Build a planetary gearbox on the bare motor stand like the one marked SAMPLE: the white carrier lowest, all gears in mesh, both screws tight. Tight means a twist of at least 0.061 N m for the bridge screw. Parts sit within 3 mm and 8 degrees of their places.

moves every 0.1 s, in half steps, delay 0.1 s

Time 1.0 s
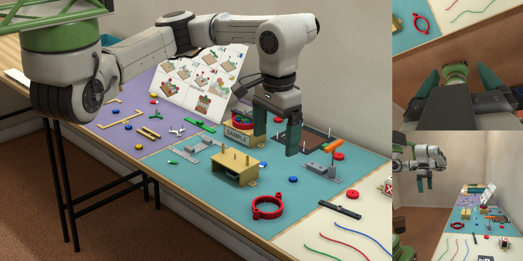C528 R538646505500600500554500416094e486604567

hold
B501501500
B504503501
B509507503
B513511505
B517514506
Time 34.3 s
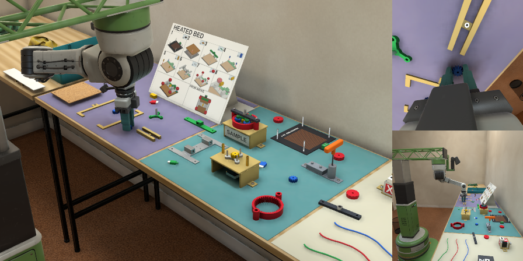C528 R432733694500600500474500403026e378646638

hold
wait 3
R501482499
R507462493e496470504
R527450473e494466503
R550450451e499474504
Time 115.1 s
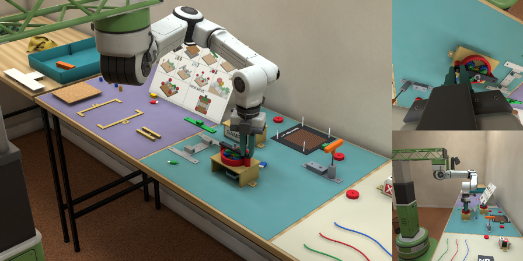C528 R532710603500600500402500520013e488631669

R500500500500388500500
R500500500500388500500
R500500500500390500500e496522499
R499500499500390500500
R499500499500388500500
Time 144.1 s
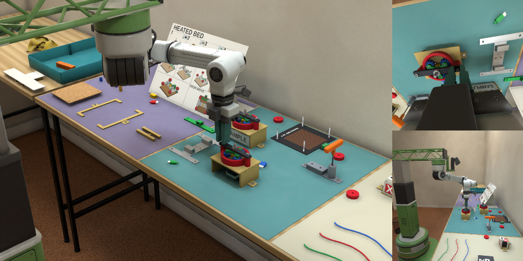C528 R515709622500600500424500565013e451651674

R500500500501388501500
R500500500501386501500e501524493
R500500500500386500500e498512496
R500500500500388500500e499498501
R500500500500388500500e501496501
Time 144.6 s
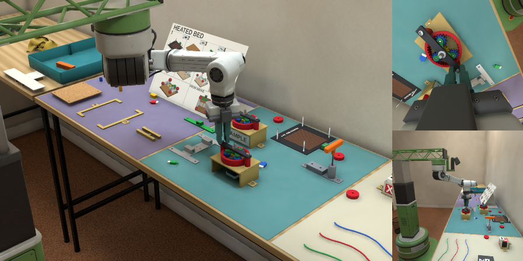C528 R515709622500600500405500468013e450659672

R500498500500386500500e501504499
R500498500500386500500e500502500
R500500500500386500500e499504499
R500500500500388500500e501494501
R501500499500388500500e501506499
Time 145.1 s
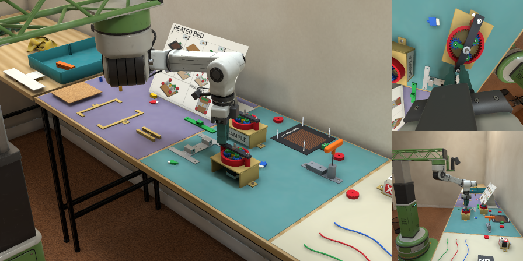C528 R515709622500600500479500402013e450659672

R500500500500386500500e500498500
R499500499500386500500e499506499
R500498500500386500500e500494503
R501500499500386500500e500504500
R500500500500388500500e500492503
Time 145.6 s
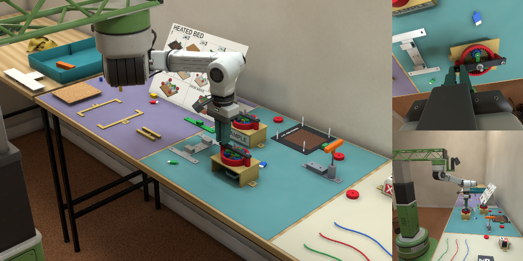C528 R515709622500600500573500432013e450659672

R499500499500388500500e497502500
R500498500500386500500e496502502
R500500500499386499500e497504497
R500500500500386500500
R500500500500394500500e495534487
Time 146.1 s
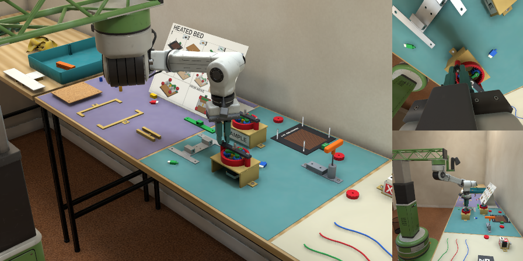C528 R515710622500600500596500528013e449659672

R500500500500432500500
hold
hold
R501498499500500500487
hold
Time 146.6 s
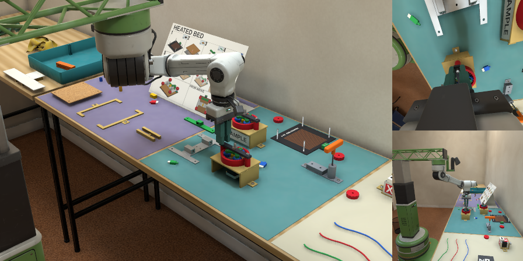C528 R515710622500600500577500564013e449664670

hold
R499500499
hold
hold
hold
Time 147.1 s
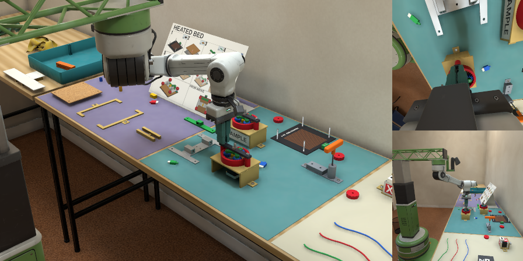C528 R515709622500600500577500564007e449664670

hold
R500500500500546500500
R500500500500592500500e505460515
R500500500500610500500
R500500500500612500500
R500500500500612500500e508458512
